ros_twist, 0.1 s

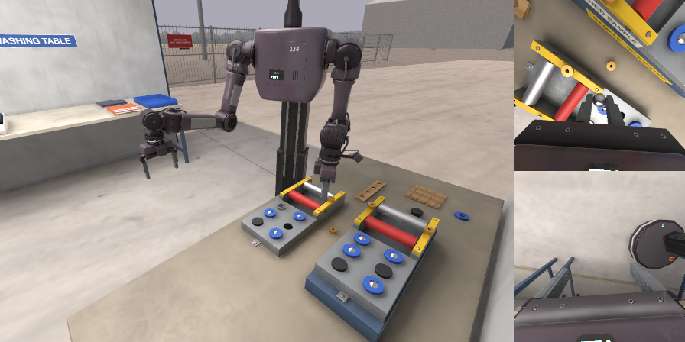R 489 -393 166, 0 0 -100, -93 38 0, 110. L 388 236 149, 0 1 -100, 99 13 0, 23. Base. Camera 1125 278 619, -81 -33 -48, -37 93 0

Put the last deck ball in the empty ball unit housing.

right_twist: {linear: {x: 0.000, y: 0.000, z: 0.000}, angular: {x: 0.00, y: 0.00, z: 0.00}}
right_gripper: {position: 0.110}
left_twist: {linear: {x: -0.013, y: -0.266, z: -0.130}, angular: {x: -0.01, y: -0.03, z: -0.95}}
left_gripper: {position: 0.013}
cmd_vel: {linear: {x: 0.000, y: 0.000}, angular: {z: 0.00}}
